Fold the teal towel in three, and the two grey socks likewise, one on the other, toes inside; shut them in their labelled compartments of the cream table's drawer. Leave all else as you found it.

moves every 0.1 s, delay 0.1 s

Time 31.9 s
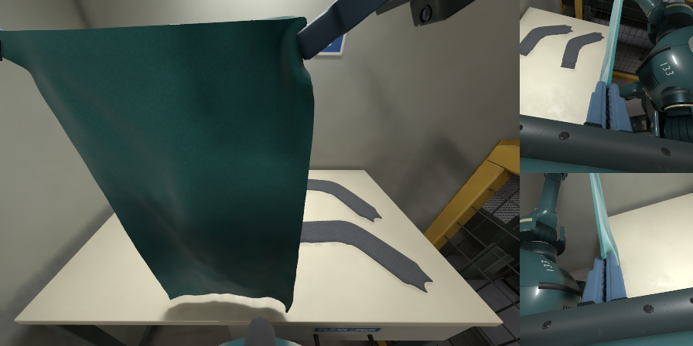C533 R510495296418558500502502600003e601523296 L444495296581558500500501400004e373523259 E500534

hold
hold
hold
hold
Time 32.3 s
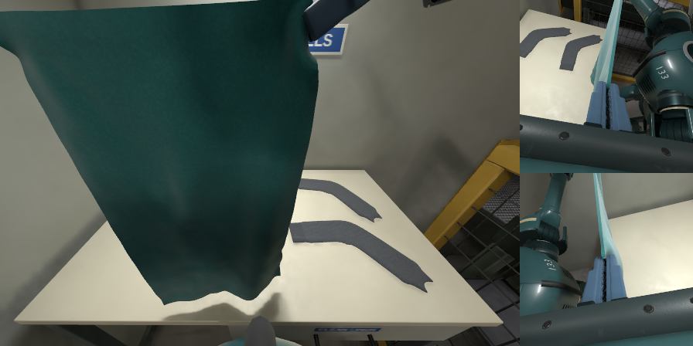C533 R510494296418557500500500600003e600523296 L444494296582557500500500400004e373522260 E500534

hold
hold
hold
hold
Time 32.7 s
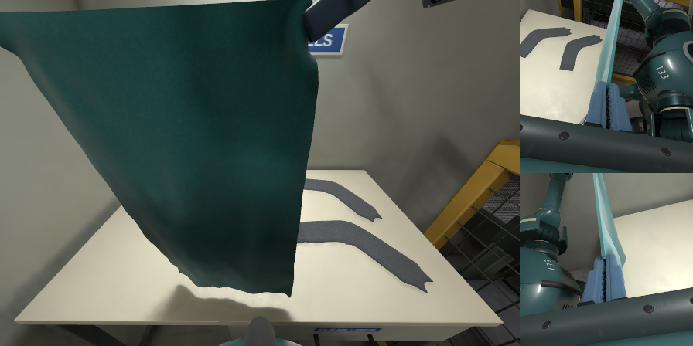C533 R510494296418557500500500600003e600523296 L444494296582557500500500400004e373522260 E500534

hold
hold
hold
hold
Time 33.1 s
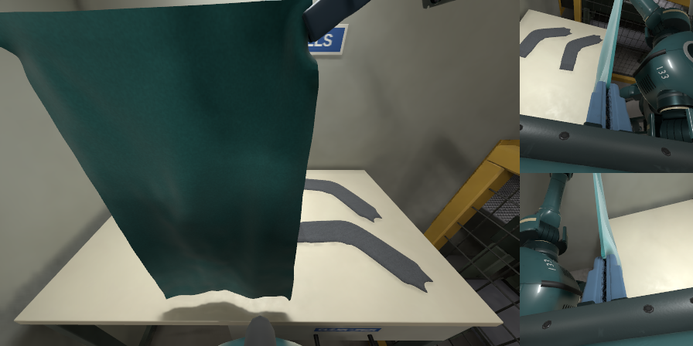C533 R510494296418557500500500600003e600523296 L444494296582557500500500400004e373522260 E500534

hold
hold
hold
hold
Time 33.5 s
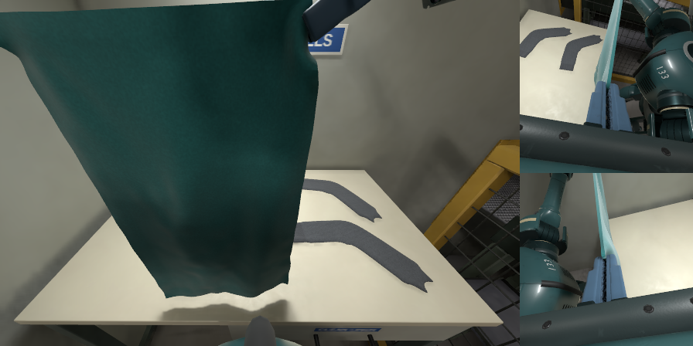C533 R510494296418557500500500600003e600523296 L444494296582557500500500400004e373522260 E500534

R500514500 L499515500
R500529502 L499530502
R500538510501500499500 L499538510500500501500
R501540519501500497500 L500540519501500502500
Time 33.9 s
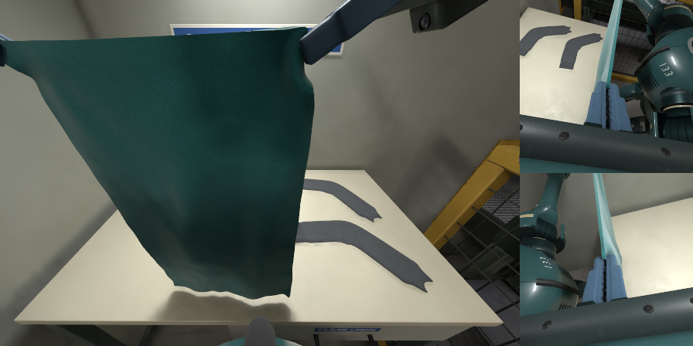C533 R510499296418557500500500600003e602527296 L444500296582557500500500400004e372526257 E500534

R501538530502500496500 L500539530502500504500
R500536538502500496500 L499537538502500505500
R500535543502500495500 L500536543502500505500
R501534543503500495500 L500535543503499505500e505501514
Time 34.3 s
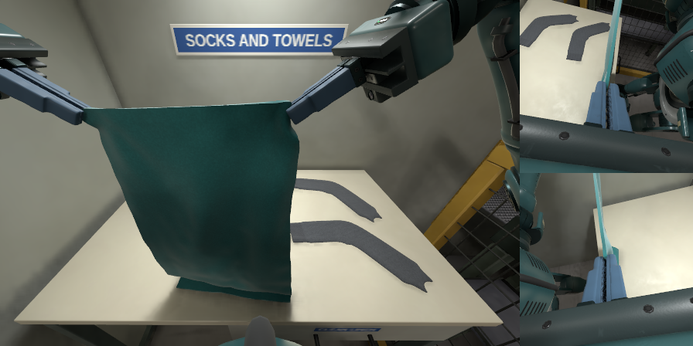C533 R510516308421561501500498600003e604537296 L444516308579561501499502400004e371530258 E500534

R501533542503500495500 L500534543503499505500
R500533542503501495500 L500533542503499505500
R500534543504501495500 L500535542503500505500
R500535543504501495500 L500536542504499505500
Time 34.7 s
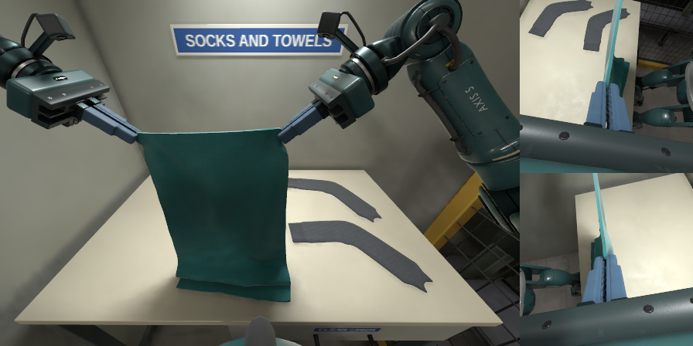C533 R510530326426567503500495600003e601544298 L445530326575566504500506400004e374531266 E500534

R500535541505501496500 L500536541505499505500
R500536541506501496500 L500537541506499504500
R500537540507501496500 L500537540507499504500e510505516
R500538540508501496500e494510502 L500538539508498504500
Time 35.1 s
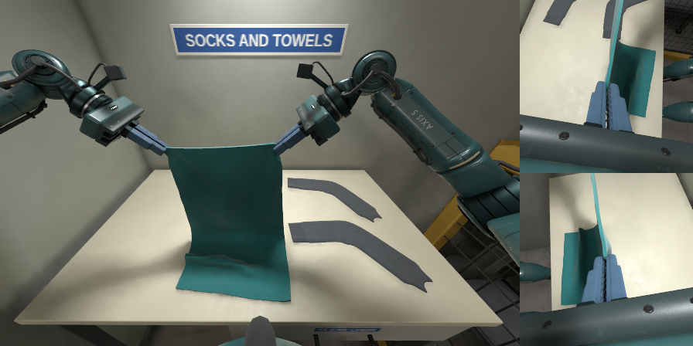C533 R510546344430571508500488599003e598549300 L445546344570571508500512401004e379534275 E500534

R500538539509501496500 L500537538509498504500
R500538539509502496500 L500538539509499504500
R500539539509502496500 L500539540509499504500
R500538539509502496500 L501539539509498504500
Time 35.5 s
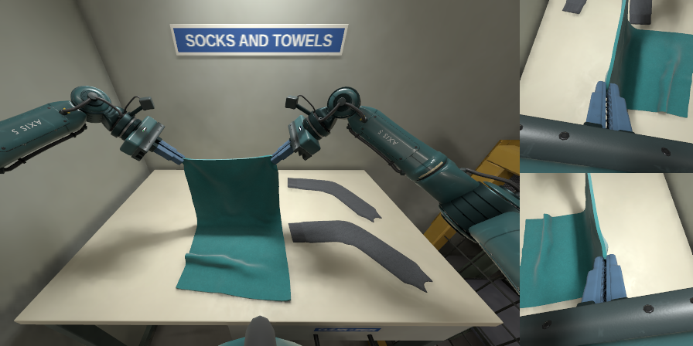C533 R510562361435574518500477597003e594553301 L444562361566573518500523403004e384537282 E500534

R500538539509502496500 L500538539509498504500
R499537539509501496500 L500537539509499504500
R499535539509501497500 L501536538509499504500
R500532538510502497500 L501533537510498503500
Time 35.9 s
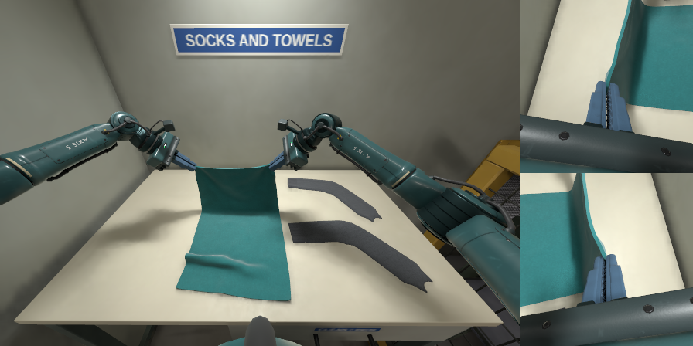C533 R510579377440575528500465594003e587558304 L444579377561574528500535406004e391543290 E500534

R500526537511502498500 L500526536511498502500
R500520535512501499500 L500520535512499501500
R500514532513501500500 L500514532512499500500
R500510527511501500500 L500510527511499500500
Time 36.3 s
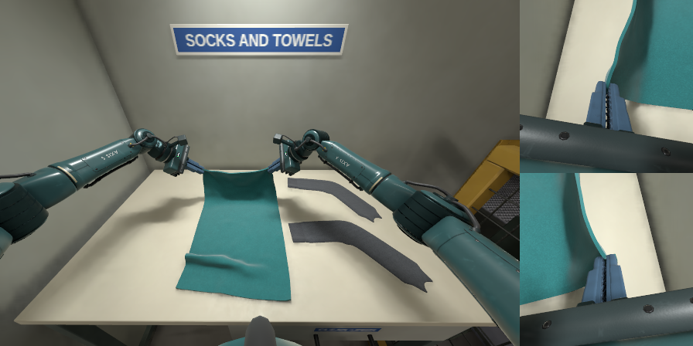C533 R510591392443572539499452588003e578561306 L445591392558571539499549413004e400550297 E500534

R500504516507501500500 L500504517507499500500
R499500506 L500501506503500500500
L500499501
hold
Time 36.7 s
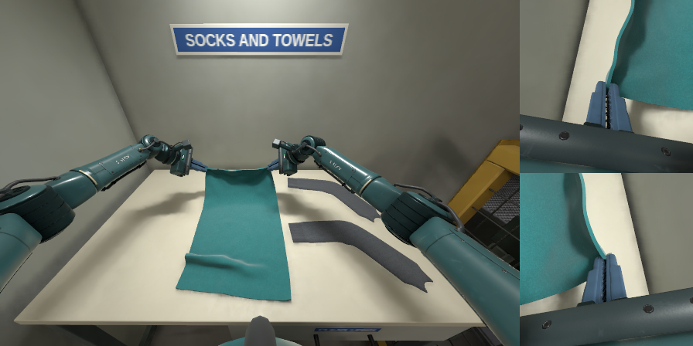C533 R510594400443568547500443582003e574562306 L445594400558567547500557418004e406553300 E500534

hold
hold
L500499499
R501500499 L500498499
hold
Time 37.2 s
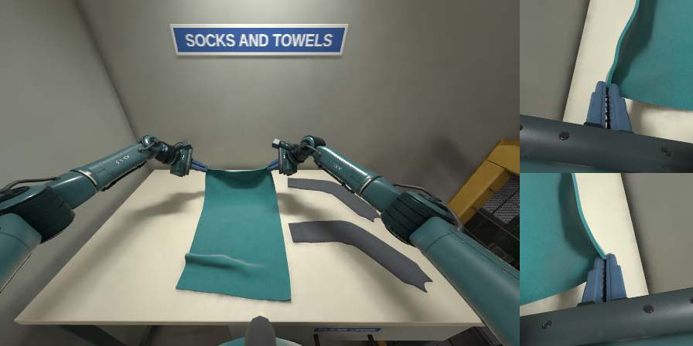C533 R510594400443568547500443582003e574562306 L445594400558567547500557418004e405553300 E500534

R500500500
hold
hold
hold
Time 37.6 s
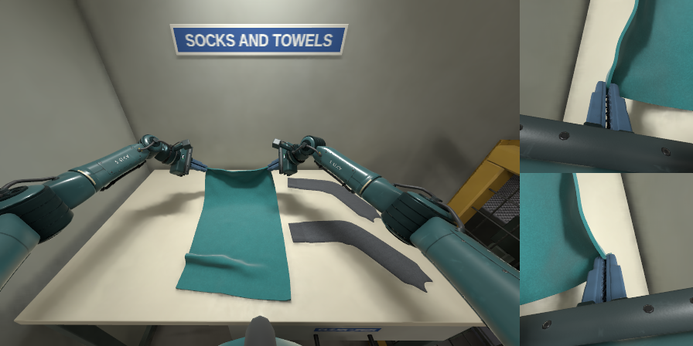C533 R510594400443568547500443582003e574562306 L445593400558567547500557418004e405553299 E500534

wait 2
R506494486500501499500 L506494489500499502500
R511489472500503497500 L511488476500499503500
R515487459500505496500 L514485464501499504500
R513489454500505495500 L513489459500499505500
